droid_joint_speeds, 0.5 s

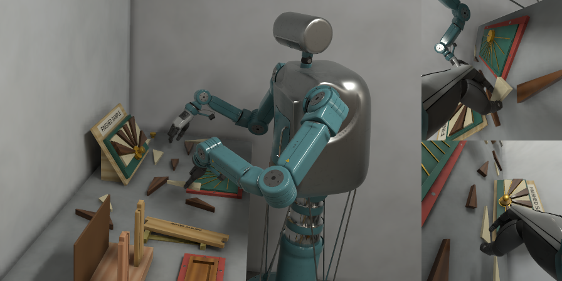R joints 14 32 12 108 49 -76 -53, 499 -385 834, 27 -24 -93, 68 73 0, 21, tips 15 22 125, 15 71 125, 6 44 75. L joints 50 38 -60 110 68 -53 -65, 466 56 831, 49 -16 -85, 32 95 0, 14, tips 15 -26 124, 15 -66 125, 7 -45 63. Torso joints 271. Base. Camera 604 1552 1529, -13 -93 -34, -99 11 7

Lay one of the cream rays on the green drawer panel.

[0.40, -0.09, -0.07, -0.44, -0.52, 0.05, 0.48, 0.79, 0.000, 0.000, 0.000, 0.000, 0.000, 0.000, 0.000, 0.000, 0.000, 0.12, -0.10, -0.08, -0.18, 0.60, -0.28, -0.84, 1.00, 0.000, 0.000, 0.000, 0.000, 0.000, 0.000, 0.000, 0.000, 0.000, 0.000, 0.000, 0.000, 0.000]
